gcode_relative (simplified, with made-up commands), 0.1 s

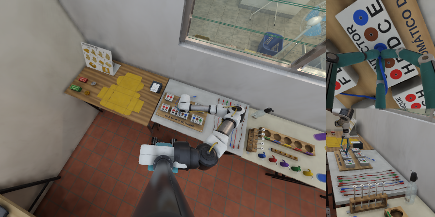R 447 -148 85, 0 0 -100, -21 98 0, 3, tips 0 -8 199, 6 3 199, -7 4 200. Base. Camera 30 -3 1220, 36 3 -93, 8 -100 0

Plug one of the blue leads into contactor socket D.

G91 G1 X-0.4 Y-0.5 Z-2.7 A0.0 B0.0 C0.0 S0.0
